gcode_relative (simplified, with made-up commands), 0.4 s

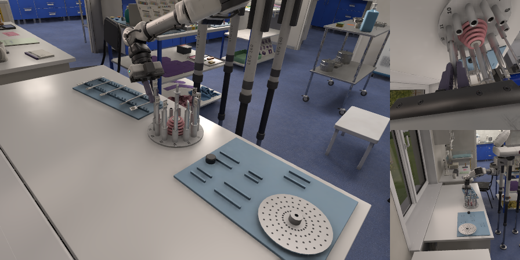R 625 104 133, 14 64 -76, -98 20 -1, 10. Base. Camera 1138 751 529, -64 -56 -53, -69 72 7

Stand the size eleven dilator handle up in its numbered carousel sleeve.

G91 G1 X-0.2 Y-0.5 Z-31.4 A0.0 B0.0 C0.0 S0.0
